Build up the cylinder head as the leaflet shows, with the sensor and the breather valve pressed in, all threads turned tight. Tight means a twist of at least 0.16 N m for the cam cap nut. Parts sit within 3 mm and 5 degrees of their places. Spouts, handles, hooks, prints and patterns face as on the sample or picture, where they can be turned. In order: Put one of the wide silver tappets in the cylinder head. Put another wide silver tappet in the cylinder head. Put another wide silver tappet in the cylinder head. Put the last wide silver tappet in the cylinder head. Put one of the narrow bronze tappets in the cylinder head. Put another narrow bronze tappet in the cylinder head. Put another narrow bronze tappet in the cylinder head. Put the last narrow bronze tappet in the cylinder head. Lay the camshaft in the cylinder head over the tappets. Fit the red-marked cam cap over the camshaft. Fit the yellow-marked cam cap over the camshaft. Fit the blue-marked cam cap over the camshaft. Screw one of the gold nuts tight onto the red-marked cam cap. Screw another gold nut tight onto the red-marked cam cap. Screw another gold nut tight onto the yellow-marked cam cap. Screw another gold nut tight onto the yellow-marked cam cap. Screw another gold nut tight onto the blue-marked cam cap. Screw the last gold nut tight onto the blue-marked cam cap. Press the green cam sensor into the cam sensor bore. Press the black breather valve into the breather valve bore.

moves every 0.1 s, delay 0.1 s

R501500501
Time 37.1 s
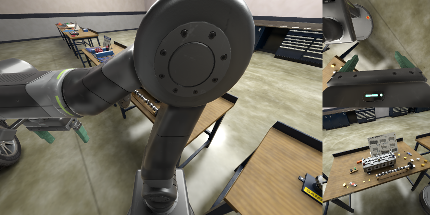C541 R419589308500600500400500499110e506510286

R500494505
R499484513501501499500
R497481527503503497500
R495483542505504496500
R493488552506504495500
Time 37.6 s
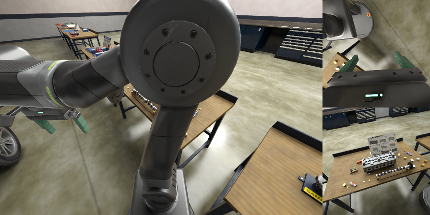C541 R417582320504600504400504503110e501509286

R494493555507505495490
R494496555508505494500
R494497555509506494500
R494498556509506494500
R494498556510506494500
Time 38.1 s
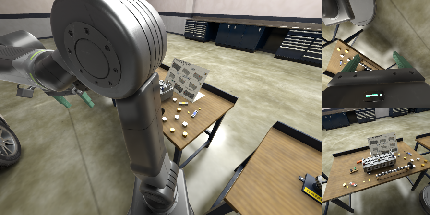C541 R414579350516597517402514514100e482511293

R494499556510506494500
R494499555510506495500
R494499556510505495500
R494500555510505495500
R494504554509504496500
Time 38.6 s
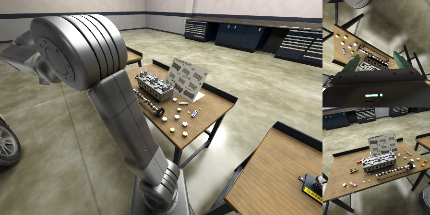C541 R410579380529591530406520528100e465516305

R494508553508504497500
R495513544507503497500
R496518529505502498500
R499515515
hold
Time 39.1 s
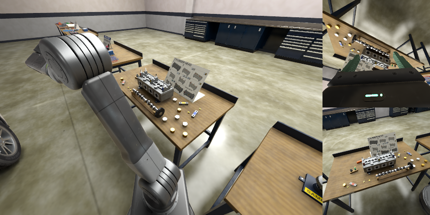C541 R408587401535586537409522535100e454524316

R501500500
R500499498501500500500
hold
R501499499
R506493501499498500500
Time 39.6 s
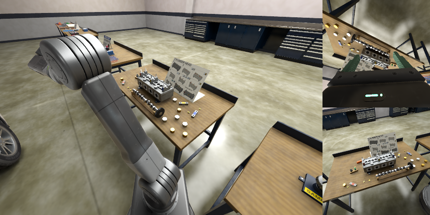C541 R408587401535586538409522535100e454524316

R512483502498496500500
R525478505496493501500
R539480510494489501500
R547484513492485500500
R549488513491483500500
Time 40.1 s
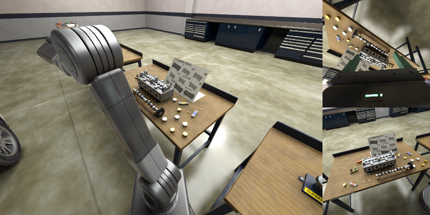C541 R423578405528589535404524516100e466518314

R550491513491482501500
R550493512492480501500
R550494512492479502500
R550494513492478502500
R550494513492476502500
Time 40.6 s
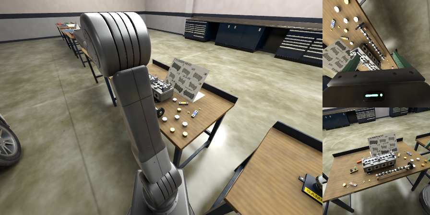C541 R451574412512595527405520475100e481514312

R550494513493475503500
R550494513494475503500
R549494513495475503500
R549495512496476504500
R549495512497476505500
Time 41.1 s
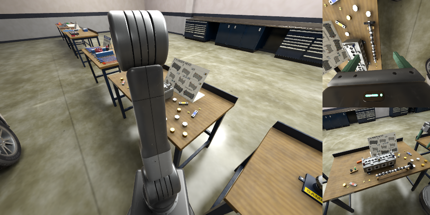C541 R478571420494598518427508433100e490514317

R549494513498476505500
R550494513499477504500
R550495513499479504500
R550496512500480505500
R549500513501482505500
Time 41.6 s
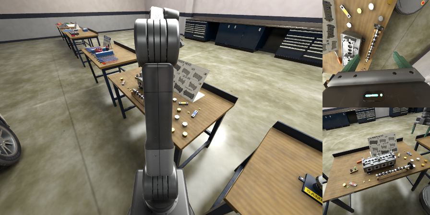C541 R505569427478597510461501408100e499519330

R548505512501485504500
R538511509501488503500
R524515505501492502500
R511512502500496501500
R503506500
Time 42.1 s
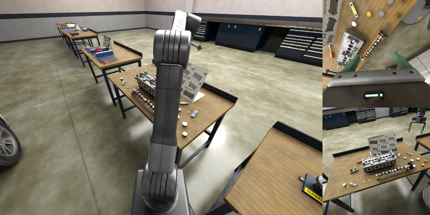C541 R523575431471596506480500402100e508525340

R500501499500499500500
hold
hold
R502500494
R507502485500500499500
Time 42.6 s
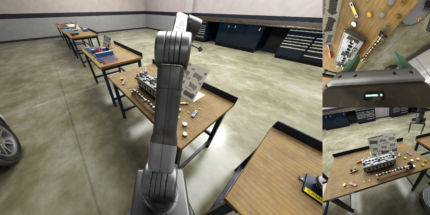C541 R524575431471596505481500402100e508524340

R514511474500500498500
R519523467500500497500
R521530464500499496500
R521533465500499495460
R519536467499499495460
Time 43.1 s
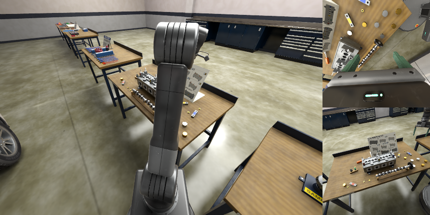C541 R534588414477597505481501402100e509518327

R517539469499498495460
R516542473499498495500
R514545477499499494469
R511548481499499494500
R508549485499498494500
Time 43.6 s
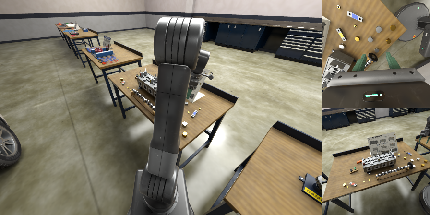C541 R542613400486599503484500401059e510517324

R506550489499498494500
R505550493499499495500
R503551496499499495500
R502551498500499495500
R501551498500499495500
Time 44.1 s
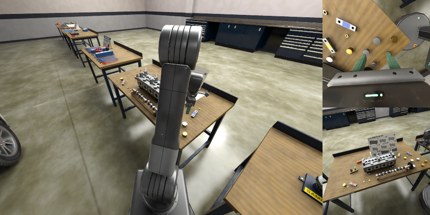C541 R545641397495600501487500401059e512522335

R500550498500499496500
R500542499500499497500
R500532499
R500519499500500499500
hold
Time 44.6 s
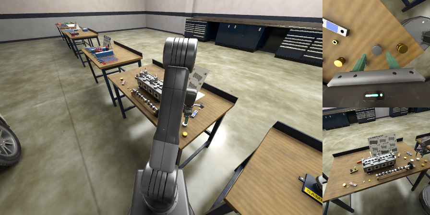C541 R545662397500600500488500401059e515531348

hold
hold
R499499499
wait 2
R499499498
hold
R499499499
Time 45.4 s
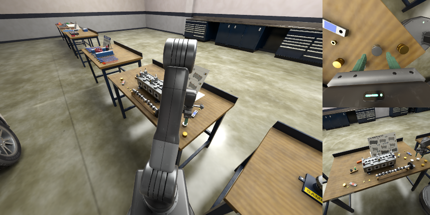C541 R545662397500600500488500401059e514531348

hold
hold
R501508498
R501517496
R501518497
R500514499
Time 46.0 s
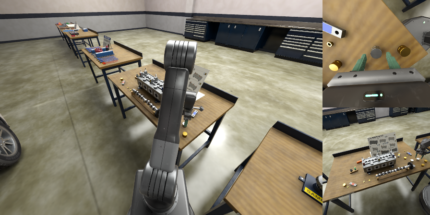C541 R545668396500600500488500401059e516533351

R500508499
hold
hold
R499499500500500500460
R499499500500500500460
